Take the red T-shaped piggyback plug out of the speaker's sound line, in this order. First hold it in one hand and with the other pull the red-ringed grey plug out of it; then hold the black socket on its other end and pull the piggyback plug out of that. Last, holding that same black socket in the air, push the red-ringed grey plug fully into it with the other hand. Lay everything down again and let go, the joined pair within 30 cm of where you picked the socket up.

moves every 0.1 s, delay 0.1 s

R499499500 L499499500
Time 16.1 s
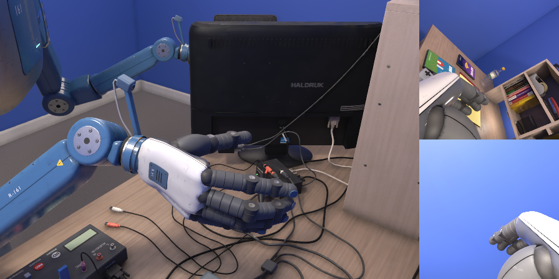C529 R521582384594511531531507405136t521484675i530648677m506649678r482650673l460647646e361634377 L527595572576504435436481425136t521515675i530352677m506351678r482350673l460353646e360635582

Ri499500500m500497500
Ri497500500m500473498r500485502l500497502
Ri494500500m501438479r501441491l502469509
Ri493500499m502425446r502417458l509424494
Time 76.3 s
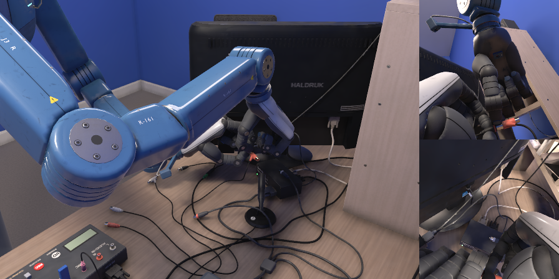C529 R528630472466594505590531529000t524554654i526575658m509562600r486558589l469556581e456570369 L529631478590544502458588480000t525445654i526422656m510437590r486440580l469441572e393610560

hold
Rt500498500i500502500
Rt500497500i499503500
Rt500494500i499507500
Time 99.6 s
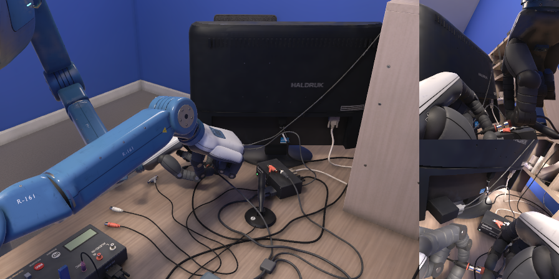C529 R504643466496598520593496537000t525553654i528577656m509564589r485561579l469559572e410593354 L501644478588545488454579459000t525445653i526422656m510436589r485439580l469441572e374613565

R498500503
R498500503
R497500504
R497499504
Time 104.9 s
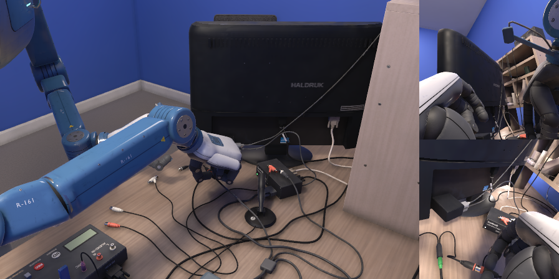C529 R503651469493597525593497536000t527553654i529577656m509564589r485561579l469559572e408595357 L478634485588546488454578459026t523467654i524400657m509438606r486443594l470444584e357611578

R500520503504501501500 L499499500
R499518502503500501500
R499515501502500500500
R499513501
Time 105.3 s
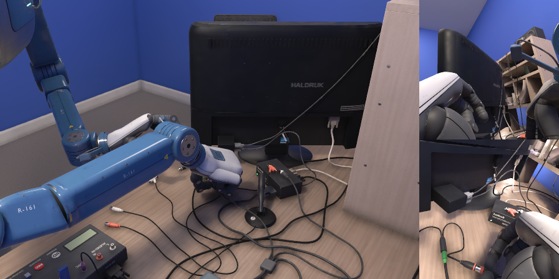C529 R503659470491595529593498536000t527553654i529577656m509564589r485561579l469559572e406596359 L478634484588546488454578459026t523467654i524400657m509438606r486443594l470444584e357611578

R499510501
R499508501
R499505500
Rt502510496i500491495
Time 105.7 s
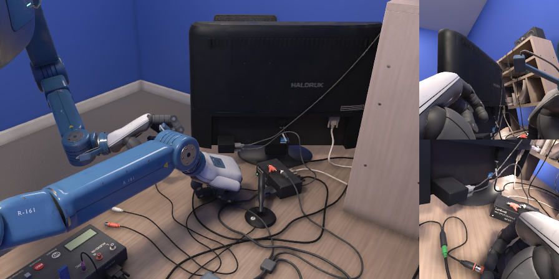C529 R503663470492595529593497536000t527553654i529577656m509564589r485561579l469559572e405597360 L478634484588546488454578459026t523467654i524400657m509438606r486443594l470444584e357611578

R499499501500500500500t500500501i500499500
R499499501t500499500i501500500
Ri500500499
Rt500500499i500501499
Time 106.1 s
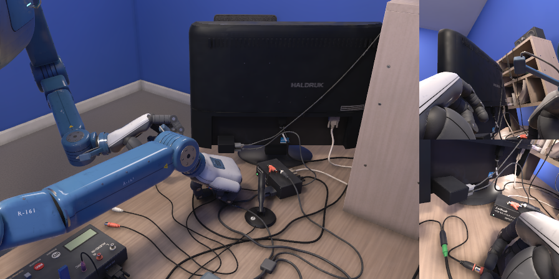C529 R503663470492595529593497536000t527550655i529579657m509564589r485561579l469559572e405597360 L478634484588546488454578459026t523467654i524400657m509438606r486443594l470444584e357611578

Rt501500499
Rt500496500i500505500m500500501r500500501l500500501
Rt499490501i499511500m500499507r500499502l500499502
Rt498492500i497510500m500499508r500497508l501497507
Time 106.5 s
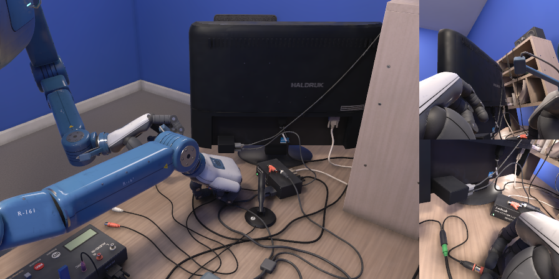C529 R503663470492595529593497536007t526546654i528585656m509563592r485561581l468559573e405597360 L478634484588546488454578459026t523467654i524400657m509438606r486443594l470444584e357611578

Rt498495501i497505500m500500509r500498505l501498505
Rm500500508r501496506l502497505
Rt498499500m500499507r501497505l501498504
Rt498499500
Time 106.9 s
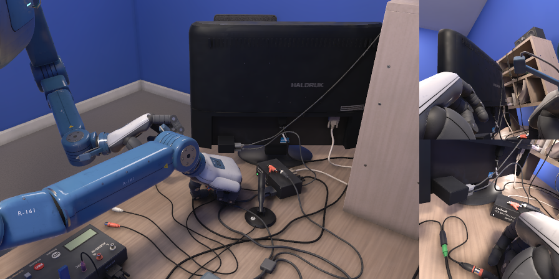C529 R503663470491595529593497536013t525542654i525590656m509562603r486556589l470555580e405597360 L478634484588546488454578459026t523467654i524400657m509438606r486443594l470444584e357611578

Rr500500503l501500502
Rl501501502
Rt499500501r499501502l500501502
hold
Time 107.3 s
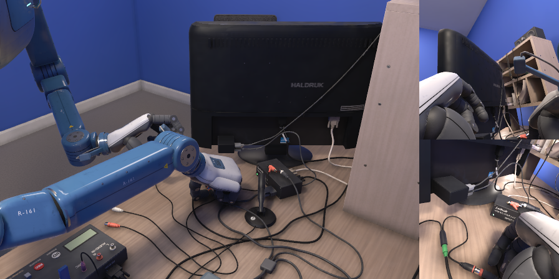C529 R503663470491595529593497536013t524542654i525590656m509562605r486556592l470555583e405597360 L478634484588546488454578459026t523467654i524400657m509438606r486443594l470444584e357611578

Rm499500501r500501502l500500501
Rr500501501
hold
Rt500500501
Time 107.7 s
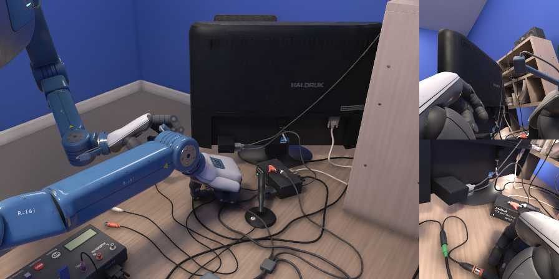C529 R503663470491595529593497536013t524542655i525590656m508561605r486557594l470555584e405597360 L478634484588546488454578459026t523467654i524400657m509438606r486443594l470444584e357611578

hold
hold
R499498500t500501500
R499495501
R499489501
